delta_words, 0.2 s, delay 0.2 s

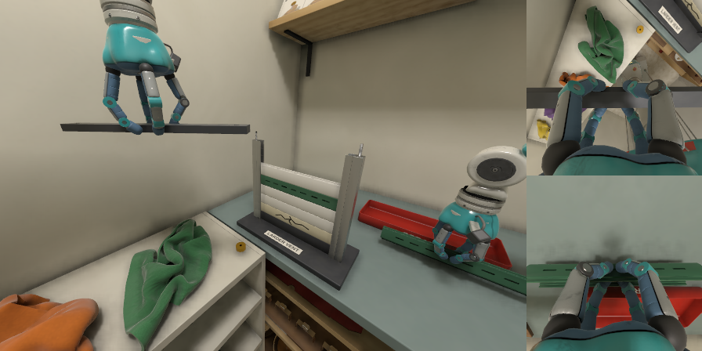R 427 313 311, -1 100 2, -6 -2 100, 11, tips 0 -12 123, 12 0 122, 0 13 123, -13 0 122. L -177 27 297, 1 100 1, 79 -1 61, 36, tips 0 25 122, 25 0 122, 0 -25 122, -24 0 122. Base. Head -12 21. Camera 365, 0 36 93, 100 0 0

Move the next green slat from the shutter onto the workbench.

R left 1 down 5 near 1 close 11t500519488i474500482m500473481r525500483 L up 1 close 15t500479490i472504485m498528485r530504483 B500500500
